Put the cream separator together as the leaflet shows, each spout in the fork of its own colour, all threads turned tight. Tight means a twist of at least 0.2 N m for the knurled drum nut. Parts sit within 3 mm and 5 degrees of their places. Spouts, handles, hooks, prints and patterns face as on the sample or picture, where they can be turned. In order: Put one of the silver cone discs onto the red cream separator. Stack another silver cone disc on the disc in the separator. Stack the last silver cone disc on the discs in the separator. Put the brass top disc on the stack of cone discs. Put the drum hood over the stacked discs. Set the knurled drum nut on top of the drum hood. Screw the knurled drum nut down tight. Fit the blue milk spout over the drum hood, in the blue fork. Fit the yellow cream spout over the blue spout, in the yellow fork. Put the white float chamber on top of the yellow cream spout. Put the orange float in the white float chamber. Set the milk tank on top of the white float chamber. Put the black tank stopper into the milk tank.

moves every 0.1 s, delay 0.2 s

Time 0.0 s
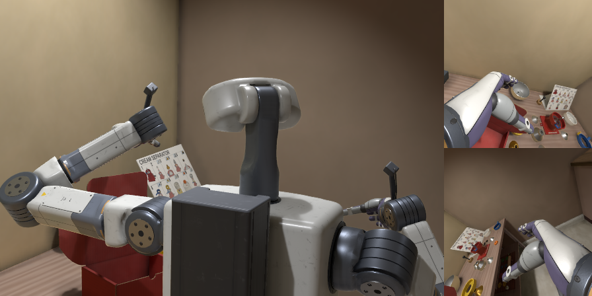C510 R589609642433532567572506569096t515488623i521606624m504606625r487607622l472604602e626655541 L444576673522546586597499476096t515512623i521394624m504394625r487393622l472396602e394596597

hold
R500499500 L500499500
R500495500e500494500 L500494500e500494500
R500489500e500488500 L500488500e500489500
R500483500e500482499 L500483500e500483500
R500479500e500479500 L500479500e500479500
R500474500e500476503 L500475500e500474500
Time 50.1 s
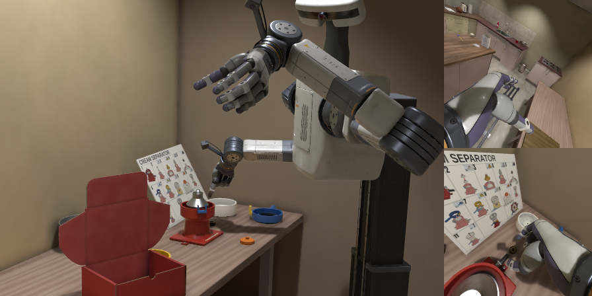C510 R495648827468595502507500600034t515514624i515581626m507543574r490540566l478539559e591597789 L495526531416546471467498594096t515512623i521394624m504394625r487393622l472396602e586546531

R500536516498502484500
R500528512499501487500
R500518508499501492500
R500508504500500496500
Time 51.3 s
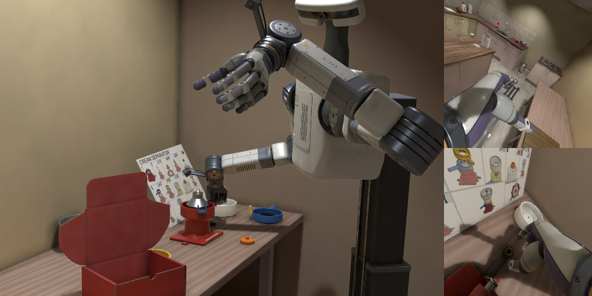C510 R495669837500600500509500600032t515514624i515580625m507543574r490540566l478539559e572598795 L495526531416546471467499594096t515512623i521394624m504394625r487393622l472396602e586546531

R500508500500483500500t500499500i501500500r500499500e510490506
R500508500500483500500t500505499i500495499r500500499e509491505
R500510500500486500500t500499500i500501500r500500501e506494502
R500512500500490500500t500504500i499497500
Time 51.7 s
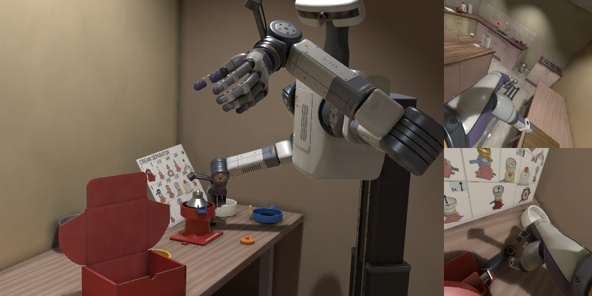C510 R496672837500600500488500599025t515519624i515574625m507543574r490540566l478539559e575595796 L495526531416546471467498594096t515512623i521394624m504394625r487393622l472396602e586546531

R500512500t500503501i500497501
R500511500500498501500
R500507499t500504500i500496500
R500503500500500500500t500505500i500494500
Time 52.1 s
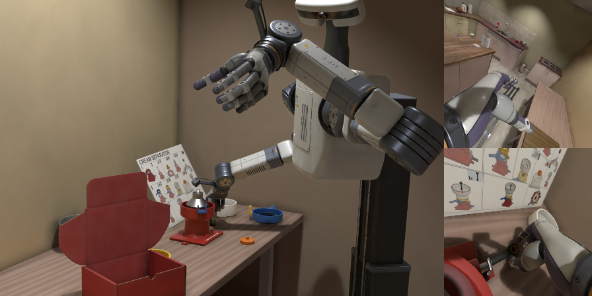C510 R496677837501600500473500596021t515522624i515572625m507543574r490540566l478539559e576594797 L495526531416546471467499594096t515512623i521394624m504394625r487393622l472396602e586546531

Rt500505500
Rt500505500i500495500
Rt501505499i501495499r500500499
Rt501511497i502490497m500500497r500500497l501500498
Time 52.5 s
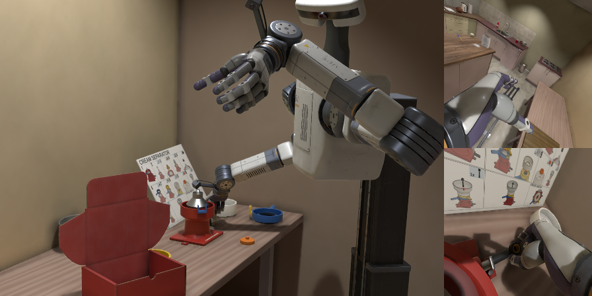C510 R495678837500600500472500596016t515525625i515568626m507543574r490540567l478539559e576595796 L495526531416546471467498594096t515512623i521394624m504394625r487393622l472396602e586546531

Rt501515495i502485495
R500500500m500500497r500500497l501500497
R500495500t501515496i502485496m500500497r500500497
R500487500500499500500m500500497r500500497l501500498
R499475497500495500500m500500497r500500497l500500498
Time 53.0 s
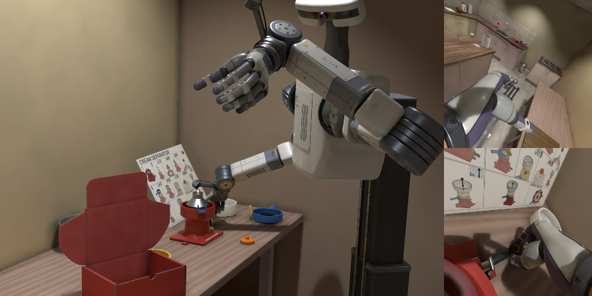C510 R496678837500600500472500596014t515526624i515566625m507544571r490540563l479539557e576594796 L495526531416546471467498594096t515512623i521394624m504394625r487393622l472396602e586546531

R498467493500490500500m500500497r500500497l500500498
R495461484500486500500e514472512
R491458477500485500500m500500497r500501497l500501498e513472511
R489458472499484500500e514482505
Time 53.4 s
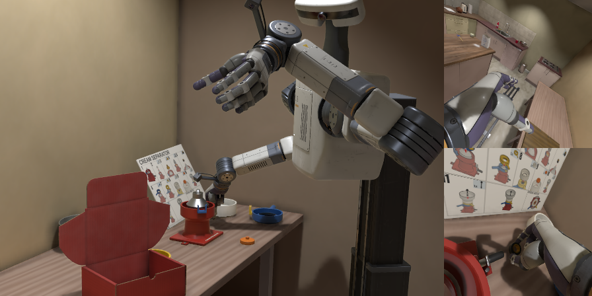C510 R495670836500600500466500594014t515526624i516566625m507544567r490540560l479540555e580589799 L495526531416546471467499594096t515512623i521394624m504394625r487393622l472396602e586546531

R489458471499483500500e516499495
R490458471499483500500m500501498r500501499l500501498e516512488
R490459472500484500500e510510491
R489461470500484500500e505506495
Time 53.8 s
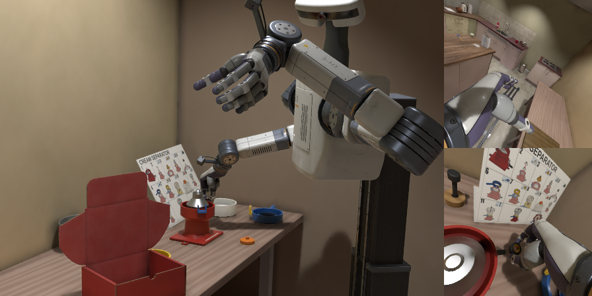C510 R491652825500600500445500583014t515526624i515566625m507544564r490541557l479541553e586582801 L495526531416546471467499594096t515512623i521394624m504394625r487393622l472396602e586546531

R488464468500483500500r499501499e501504497
R487476465500484500500
R487488464500485500500
R489496471499489500500
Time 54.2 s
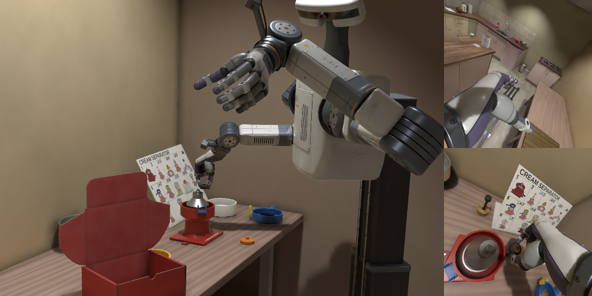C510 R487634811500600501425500566014t515526624i515566625m507545563r490542556l478541551e589585798 L495526531416546471467499594096t515512623i521394624m504394625r487393622l472396602e586546531

R493500480499493500500
R496501490
hold
hold
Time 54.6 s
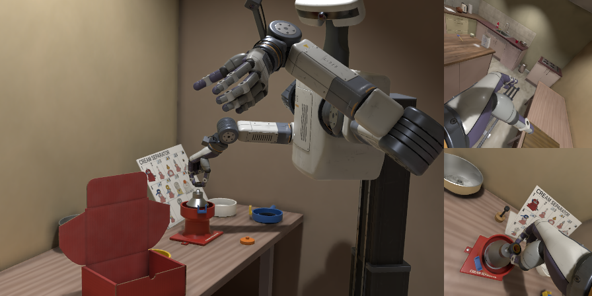C510 R483632800500600500416500555014t515526624i515566625m507545563r490542556l478541551e586585799 L495526531416546471467499594096t515512623i521394624m504394625r487393622l472396602e586546531

hold
R501502501
R501504500
R500506500
R500506500
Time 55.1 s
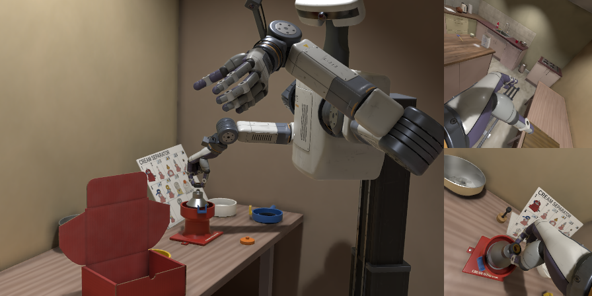C510 R483633799500600500416500555014t515526624i515566625m507545563r490542556l478541551e586585799 L495526531416546471467499594096t515512623i521394624m504394625r487393622l472396602e586546531

R500506501
R500506500
R500505500
R500506500
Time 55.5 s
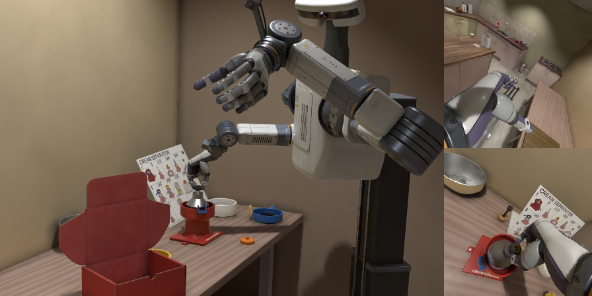C510 R483635800500600500416500555014t515526624i515566625m507545563r490542556l478541551e586586799 L495526531416546471467499594096t515512623i521394624m504394625r487393622l472396602e586546531

R500500500
hold
Rt503515497r500501500
hold
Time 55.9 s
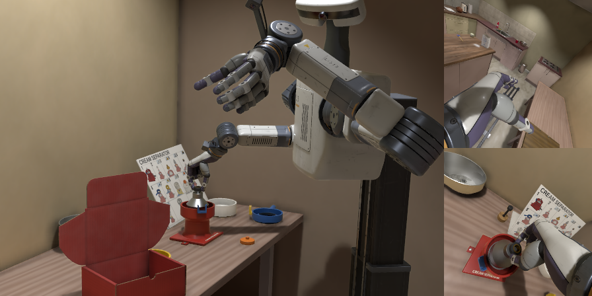C510 R483636799500600500416500555014t515527624i515567625m507545563r490542556l478541551e586586798 L495526531416546471467498594096t515512623i521394624m504394625r487393622l472396602e586546531

hold
hold
R500500500500511500500
R501500499500525500500
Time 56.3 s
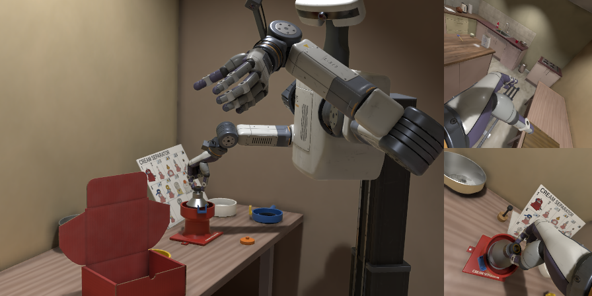C510 R483636799500600500416500555014t515526625i515566625m507545563r490543556l478541551e586586798 L495526531416546471467498594096t515512623i521394624m504394625r487393622l472396602e586546531

R500501499500540499500
R500501499500550499500e458527494
R500501500500557500500
R500501499501556500500
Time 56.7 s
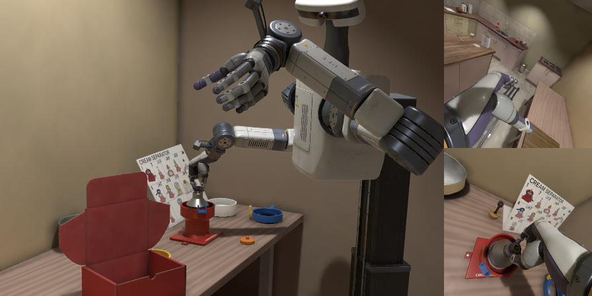C510 R483636799500600500437500578014t516527625i515567626m507545563r490543556l478541551e581592796 L495526531416546471467499594096t515512623i521394624m504394625r487393622l472396602e586546531

R499500499500542499500e458516490
R499500499500527499500e470476519
R500501499500520499500e476451535
R501501500500519499500e476449532
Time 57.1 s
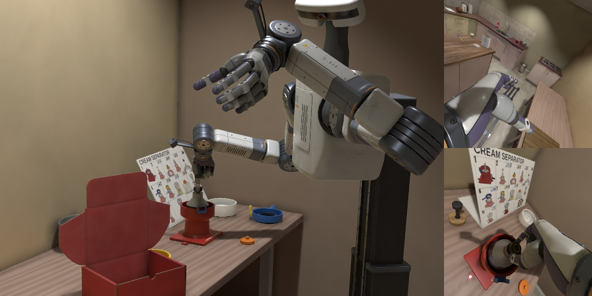C510 R483636799500600500506500600014t515527625i515567626m507545563r490543556l478541551e562603791 L495526531416546471467499594096t515512623i521394624m504394625r487393622l472396602e586546531

R500500500499519500500e477460521
R500500500499519500500t500511497i501486496e479468514
R500501500499522500500t500505499i500494499e477471510
R500500500500524500500t500499500i500501500e476473507
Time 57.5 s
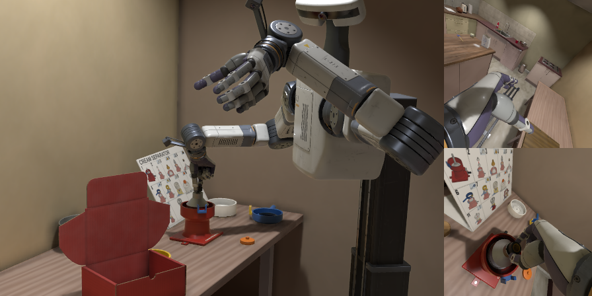C510 R483636799500600501534499594014t516528625i515568626m507545563r490543556l478541551e552585803 L495526531416546471467499594096t515512623i521394624m504394625r487393622l472396602e587546531

R500500500500510500500t500497500i501503500e484469508
R500500500500489499500t500496500i501505500e494464510
R500500501499467500500t500493500i501506500m500499504r500499502l500500502
R500499501499453500500t500495500i500503500m500498507r500498506l500499503
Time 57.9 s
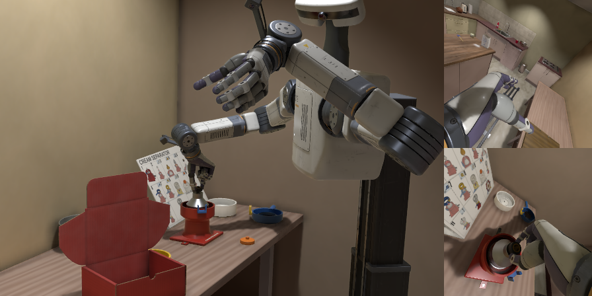C510 R483636799500600501557499582017t516526625i515570626m507545563r490543556l478541551e544573807 L495526531416546471467499594096t515512623i521394624m504394625r487393622l472396602e587546531

R500499500500446500500t499497500m500498507r500499505l501498506
R500499498500445500500t499500500m499500506
R499500498499444500500m499501505r500500502l500500503
R499499499499444500500r500500502l500500502
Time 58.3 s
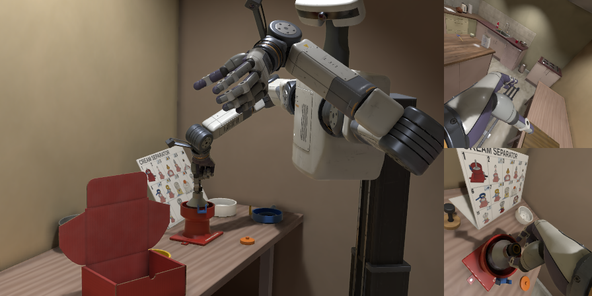C510 R483636800500600501501499600024t516520625i516574626m507543569r490541561l478540554e544546811 L495526531416546471467499594096t515512623i521394624m504394625r487393622l472396602e586546531

R499499500499444500500r500500502
R500499499499445500500r500500502l500500502
R500500500499448500500
R500500500499451500500l501500501
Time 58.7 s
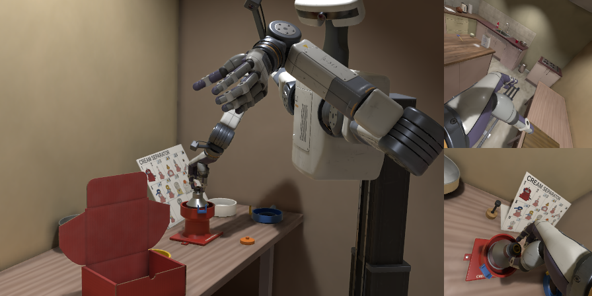C510 R483636799500600501428500570024t515520625i515574626m506543574r490541563l478539558e541519805 L495526531416546471467498594096t515512623i521394624m504394625r487393622l472396602e586546531

R499500500500457501500r500499501
R500501500500463500500
R500501500499467500500r500499501
R500501500499469500500t500504500i499496500e523526508
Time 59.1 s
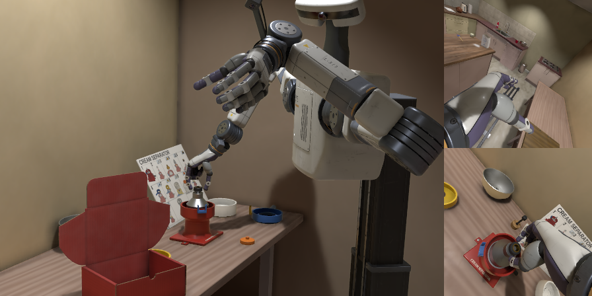C510 R483635799500600501400500506024t515520625i515574626m506544574r490541565l479540559e551518807 L495526531416546471467498594096t515512623i521394624m504394625r487393622l472396602e586546531

R499500499499471500500t500506500i499494500
R498499499500473500500i500494500
R498499499500491500500t500505500i500493500
R500500499500512500500t500505500i500493500
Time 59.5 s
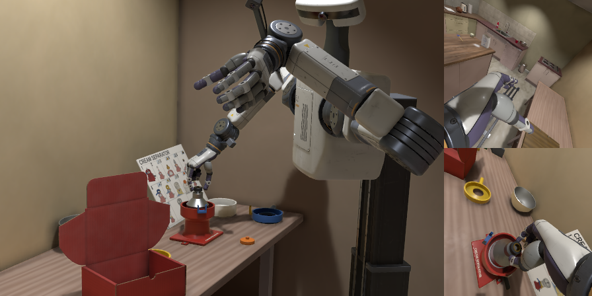C510 R483636799501600500408501462019t515523625i515571626m506543574r490540566l479539559e560528810 L495526531416546471467498594096t515512623i521394624m504394625r487393622l472396602e586546531

R501500500500526500500t500504499i500495499
R501500500500530501500t501510497i501490497m500500498r500500498l500500498
R500500500500531501500t502514496i502485495m500500497r500500497
R499500500500534500500t502514496i502484495m500500497r500500497l501500497
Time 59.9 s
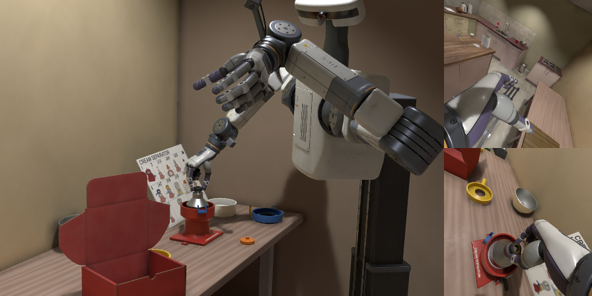C510 R483636799501600500405501468015t514526625i515568626m506544574r490540566l479539559e559526810 L495526531416546471467499594096t515512623i521394624m504394625r487393622l472396602e586546531

R498499499500543500500m500500497r500500497
R499499500500552500500m500500497r500500497l501500498
R500500500501556500500i502487496m500500497r500500497l500500498
R500500500501557500500m500500497r500500497l500500498
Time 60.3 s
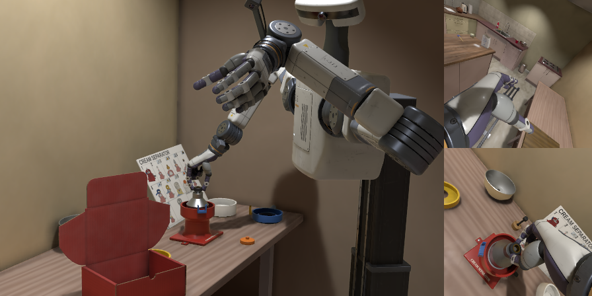C510 R483636799500600500402500520014t514526624i515566625m506544570r490540563l479540556e550519807 L495526531416546471467499594096t515512623i521394624m504394625r487393622l472396602e586546531

R500500500500557500500
R500500500500557500500m500500497r500501497l500501498
R500500500500557500500
R500500500500558500500m500500497l500501498
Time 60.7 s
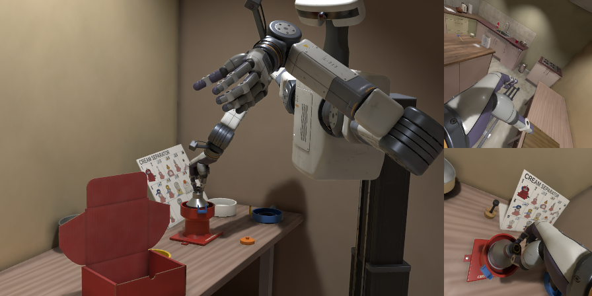C510 R483636799500600500447500585014t514527624i515567625m506544567r490540559l479540554e544528809 L495526531416546471467499594096t515512623i521394624m504394625r487393622l472396602e586546531

R500500500500558500500
R500500500501554499500t501510498i501490498m500501499r500501499
R500500499501544499500t500503499i500497499m500500501r500501500
R500500499501529499500t500499500i500501500r500500501l500500501
